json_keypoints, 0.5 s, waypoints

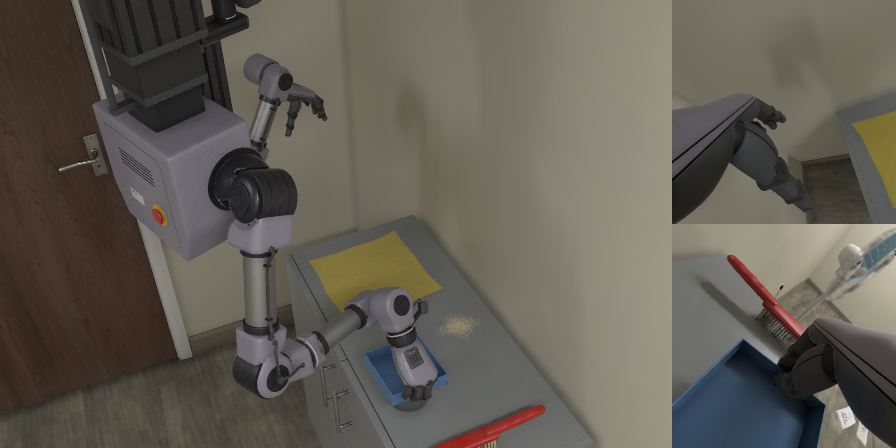R 242 -419 96, 2 10 -99, -17 -98 -10, 0, tips 15 40 124, 21 51 126, 5 50 124, -11 48 121, -28 48 109. L 508 262 382, 0 0 -100, -100 0 0, 96, tips 15 12 123, 26 -105 124, 5 -106 125, -16 -106 122, -40 -102 103. Base. Camera -546 -1180 1453, 48 62 -62, 75 -66 -7
{"right": {"points": [240.0, -431.7, 215.6, 243.7, -409.5, 97.3, 240.3, -429.1, 95.2], "thumb": [14.7, 39.8, 123.8], "index": [20.7, 51.0, 125.8], "middle": [5.0, 49.9, 124.4], "ring": [-10.8, 47.9, 121.0], "little": [-28.3, 48.1, 109.3]}, "left": {"points": [507.5, 262.2, 502.3, 449.6, 262.1, 382.3, 565.6, 262.2, 382.3], "thumb": [15.0, 12.0, 123.1], "index": [25.9, -105.4, 124.4], "middle": [5.0, -106.2, 125.3], "ring": [-16.1, -106.3, 121.7], "little": [-39.7, -102.0, 103.2]}, "base": [0.0, 0.0, 0.000]}

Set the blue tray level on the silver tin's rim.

{"right": {"points": [242.2, -432.9, 199.7, 246.1, -410.4, 81.4, 242.7, -430.0, 79.3], "thumb": [20.8, 76.7, 102.3], "index": [18.7, 25.6, 112.8], "middle": [5.0, 40.3, 118.9], "ring": [-10.9, 43.2, 118.5], "little": [-28.4, 48.7, 109.4]}, "left": {"points": [507.4, 262.1, 502.2, 449.4, 262.0, 382.2, 565.4, 262.1, 382.3]}}
